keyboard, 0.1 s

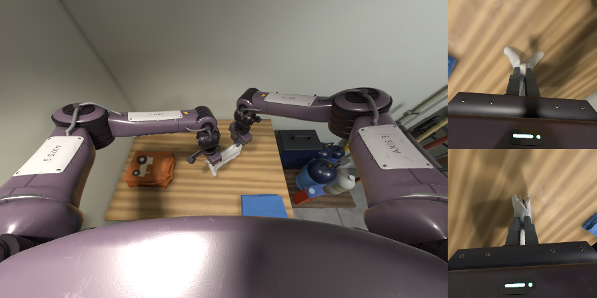R 67 633 423, -8 100 5, 59 9 -80, 7. L -61 634 329, -2 100 9, -59 -9 80, 8. Base. Head 0 58. Camera 1236, 0 85 53, 100 0 0

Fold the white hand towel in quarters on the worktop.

R> d1 r4 i1 e3 x3 L> a4 r4 w7 i1 e3 x4
